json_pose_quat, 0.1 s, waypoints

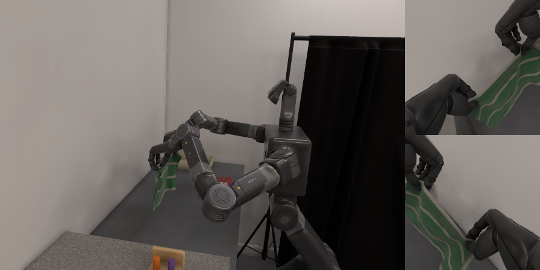R 533 9 312, 20 6 -98, 94 28 21, 0, tips 15 27 123, 20 40 122, 6 41 122, -12 47 122, -28 49 110. L 523 193 313, 20 -6 -98, -94 29 -21, 0, tips 16 -40 125, 22 -53 126, 2 -47 125, -13 -47 121, -28 -49 110. Base. Camera 178 1270 760, 15 -96 -26, -98 -17 6
{"right": {"position": [0.533, 0.009, 0.312], "rotation": [0.064, 0.594, 0.798, 0.085], "gripper": 0.000, "thumb": [0.015, 0.027, 0.123], "index": [0.020, 0.040, 0.122], "middle": [0.006, 0.041, 0.122], "ring": [-0.012, 0.047, 0.122], "little": [-0.028, 0.049, 0.110]}, "left": {"position": [0.523, 0.193, 0.313], "rotation": [0.062, -0.591, 0.800, -0.083], "gripper": 0.000, "thumb": [0.016, -0.040, 0.125], "index": [0.022, -0.053, 0.126], "middle": [0.002, -0.047, 0.125], "ring": [-0.013, -0.047, 0.121], "little": [-0.028, -0.049, 0.110]}, "base": [0.000, 0.000, 0.000]}

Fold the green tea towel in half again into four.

{"right": {"rotation": [0.066, 0.594, 0.797, 0.086], "thumb": [0.018, 0.055, 0.112], "index": [0.018, 0.028, 0.115], "middle": [0.005, 0.037, 0.120], "ring": [-0.012, 0.046, 0.122]}, "left": {"rotation": [0.061, -0.592, 0.799, -0.084], "thumb": [0.020, -0.078, 0.104], "index": [0.019, -0.029, 0.115], "middle": [0.005, -0.039, 0.120], "little": [-0.027, -0.049, 0.109]}}
